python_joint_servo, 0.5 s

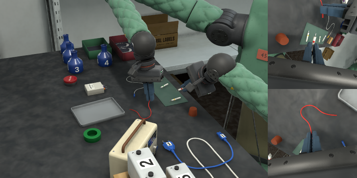R joints -19 112 17 133 108 -66 38, 533 -376 50, 3 16 -99, 15 -98 -15, 4. L joints 71 13 -66 118 96 -71 -110, 484 -258 101, -35 -64 -69, -33 -60 73, 6. Torso joints 452. Camera 1475 85 693, -75 -42 -50, -48 87 -1
right.servo_j([-0.323, 1.950, 0.297, 2.328, 1.891, -1.154, 0.665])
right.gripper.move(0.004)
left.servo_j([1.240, 0.232, -1.158, 2.053, 1.684, -1.234, -1.914])
left.gripper.move(0.006)
torso.move(0.452)

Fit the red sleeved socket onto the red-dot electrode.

right.servo_j([-0.217, 1.693, 0.299, 2.367, 1.963, -0.865, 1.108])
right.gripper.move(0.000)
left.servo_j([1.239, 0.232, -1.157, 2.052, 1.685, -1.234, -1.916])
left.gripper.move(0.000)
